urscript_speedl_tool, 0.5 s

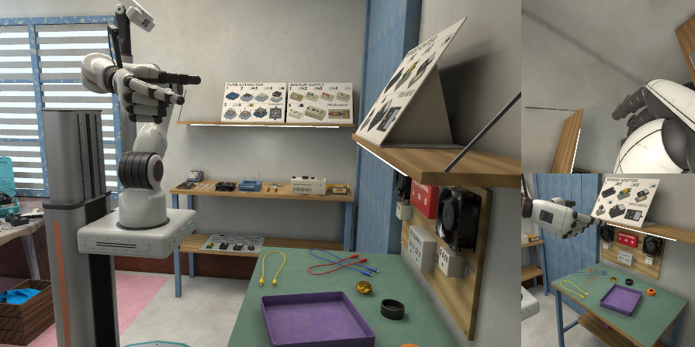R -168 -45 808, 100 9 -2, -5 32 -94, 100, tips 21 -16 175, 22 148 176, 9 62 106, -14 58 95, -30 55 86. Base. Camera 1297, 0 18 98, 100 -1 0

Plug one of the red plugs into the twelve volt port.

speedl(in_tool([-0.034, 0.025, 0.026, 0.16, -0.12, 0.08]), a=5)
rq_move(110)
set_thumb([0.001, 0.026, 0.003])
set_index([-0.002, -0.039, 0.004])
set_middle([0.000, 0.000, 0.000])
set_ring([0.000, 0.000, 0.000])
set_little([0.000, 0.000, -0.002])
set_base([0.000, 0.000, 0.000])
